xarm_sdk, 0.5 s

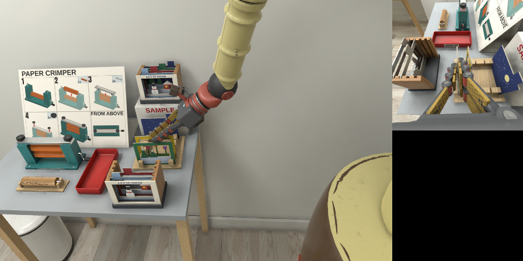R 624 -364 132, 75 15 -64, 20 -98 0, 2. Base. Camera 281 300 719, 24 -75 -62, -97 -24 -8
arm.set_servo_cartesian([624.1, -364.4, 131.9, 179.6, -50.2, 12.0])
arm.set_gripper_position(15)
base.move(0.0, 0.0, 0.0)

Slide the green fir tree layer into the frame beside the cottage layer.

arm.set_servo_cartesian([624.6, -363.8, 153.5, 179.6, -50.2, 12.0])
arm.set_gripper_position(0)
